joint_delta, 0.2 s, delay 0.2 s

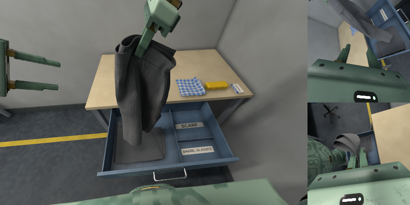R joints 127 28 -99 98 151 -76 -2, 437 0 1230, 0 50 -87, 100 -1 0, 7. L joints 36 64 0 129 135 -91 -60, 397 225 1197, 33 -75 -57, -52 36 -77, 50. Torso joints 358. Base. Head -6 52. Camera 134 -7 1388, 62 -6 -78, -10 -100 0

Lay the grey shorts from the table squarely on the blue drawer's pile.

R507488491497498488511501 L627524372443542469616500 B500500500
